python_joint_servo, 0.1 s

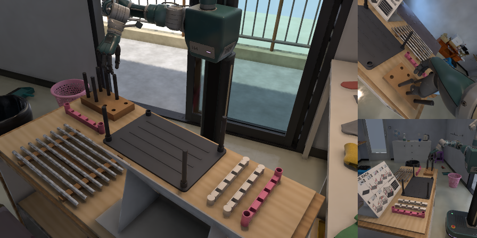R joints 99 74 -84 131 76 -72 45, 452 -190 974, 0 0 -100, 96 27 0, 34, tips 15 22 124, 24 71 126, 6 71 125, -10 40 66, -22 39 59. Torso joints 598. Base. Camera 1198 722 1536, -65 -49 -58, -61 79 2
arm.servo_j([1.724, 1.293, -1.474, 2.291, 1.321, -1.256, 0.783])
arm.gripper.move(0.034)
arm.move_thumb(0.015, 0.022, 0.124)
arm.move_index(0.024, 0.071, 0.126)
arm.move_middle(0.006, 0.071, 0.125)
arm.move_ring(-0.010, 0.040, 0.066)
arm.move_little(-0.022, 0.039, 0.059)
torso.move(0.598)
base.move(0.000, 0.000, 0.000)

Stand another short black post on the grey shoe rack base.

arm.servo_j([1.680, 1.299, -1.496, 2.308, 1.263, -1.227, 0.806])
arm.gripper.move(0.025)
arm.move_thumb(0.015, 0.026, 0.124)
arm.move_index(0.024, 0.064, 0.126)
arm.move_middle(0.006, 0.067, 0.125)
arm.move_little(-0.021, 0.040, 0.059)
